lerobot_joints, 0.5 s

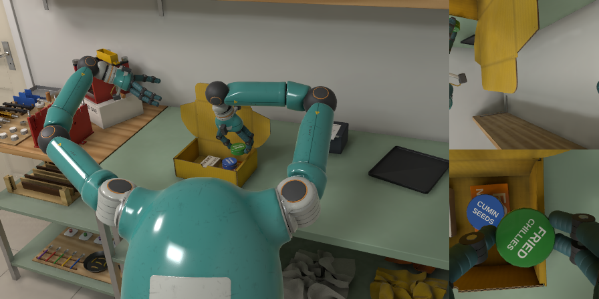R joints 143 48 -79 104 -82 101 15, 492 -45 124, 30 -19 -94, -34 -94 8, 44, tips 0 -31 145, 12 29 146, -12 31 146. L joints 118 82 -57 66 -36 80 30, 621 239 271, 22 -86 -46, 98 20 9, 126, tips 0 75 145, 12 -74 146, -12 -73 146. Torso joints 328. Base. Camera -953 -219 942, 86 13 -49, 11 -99 -7
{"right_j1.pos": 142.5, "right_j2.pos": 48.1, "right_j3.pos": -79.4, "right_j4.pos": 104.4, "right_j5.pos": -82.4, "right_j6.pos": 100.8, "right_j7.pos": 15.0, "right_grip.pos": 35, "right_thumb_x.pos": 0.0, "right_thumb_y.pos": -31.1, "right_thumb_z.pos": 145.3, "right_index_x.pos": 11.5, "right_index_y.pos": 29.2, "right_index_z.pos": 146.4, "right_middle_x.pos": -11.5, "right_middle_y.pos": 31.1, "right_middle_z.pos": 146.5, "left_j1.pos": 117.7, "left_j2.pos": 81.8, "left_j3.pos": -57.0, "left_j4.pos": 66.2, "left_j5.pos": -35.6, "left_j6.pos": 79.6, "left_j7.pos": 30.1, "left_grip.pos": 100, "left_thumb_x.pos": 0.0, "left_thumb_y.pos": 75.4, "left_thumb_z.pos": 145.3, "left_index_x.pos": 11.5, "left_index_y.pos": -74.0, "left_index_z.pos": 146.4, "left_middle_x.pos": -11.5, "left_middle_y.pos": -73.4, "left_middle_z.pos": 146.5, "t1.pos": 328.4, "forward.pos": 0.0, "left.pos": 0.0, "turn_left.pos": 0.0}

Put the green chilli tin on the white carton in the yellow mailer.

{"right_j1.pos": 142.9, "right_j2.pos": 28.6, "right_j3.pos": -81.3, "right_j4.pos": 78.3, "right_j5.pos": -86.9, "right_j6.pos": 99.4, "right_j7.pos": 8.0, "right_grip.pos": 23, "right_thumb_x.pos": 0.0, "right_thumb_y.pos": -20.6, "right_thumb_z.pos": 142.6, "right_index_x.pos": 11.5, "right_index_y.pos": 22.0, "right_index_z.pos": 144.7, "right_middle_x.pos": -11.5, "right_middle_y.pos": 22.5, "right_middle_z.pos": 144.7, "left_j1.pos": 117.6, "left_j2.pos": 81.8, "left_j3.pos": -57.0, "left_j4.pos": 66.3, "left_j5.pos": -35.5, "left_j6.pos": 79.4, "left_j7.pos": 30.0, "left_grip.pos": 100, "left_thumb_x.pos": 0.0, "left_thumb_y.pos": 75.3, "left_thumb_z.pos": 145.3, "left_index_x.pos": 11.5, "left_index_y.pos": -74.3, "left_index_z.pos": 146.1, "left_middle_x.pos": -11.5, "left_middle_y.pos": -73.8, "left_middle_z.pos": 146.3, "t1.pos": 328.9, "forward.pos": 0.0, "left.pos": -0.2, "turn_left.pos": 0.0}
